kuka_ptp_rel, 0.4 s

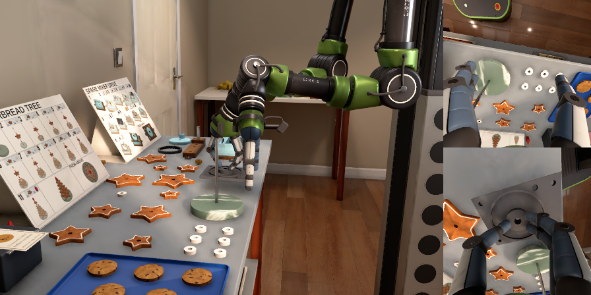R joints -40 7 82 -36 -71 -113, 474 27 922, 0 0 -100, -94 35 0, 23, tips 0 -19 145, 12 22 147, -12 22 147. L joints 3 -9 109 -40 -94 -102, 409 311 982, 0 0 -100, 5 100 0, 126, tips 0 75 145, 12 -74 147, -12 -74 147. Torso joints 816. Base. Camera 448 1317 1302, 3 -97 -25, -100 -3 1

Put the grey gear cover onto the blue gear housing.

R: PTP_REL {A1 0.15, A2 -0.01, A3 2.23, A4 -0.20, A5 -3.21, A6 0.58}
R: GRIP(8.7)
